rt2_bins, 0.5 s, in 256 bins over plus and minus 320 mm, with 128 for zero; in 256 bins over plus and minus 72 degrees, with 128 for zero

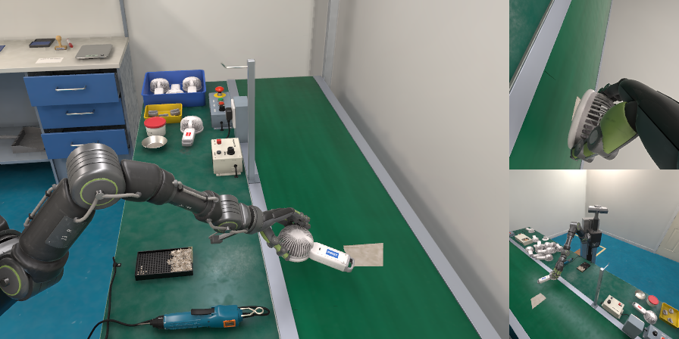R 473 -552 105, 4 -70 -71, 100 -2 8, 83, tips 16 4 114, 24 103 109, 7 104 113, -12 97 112, -29 95 92. Camera -324 -798 856, 77 33 -55, 40 -92 0

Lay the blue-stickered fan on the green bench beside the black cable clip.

0 136 176 129 128 128 146 46 127 128 128 128 128 128 128 128 128 128 128 128 128 128 128
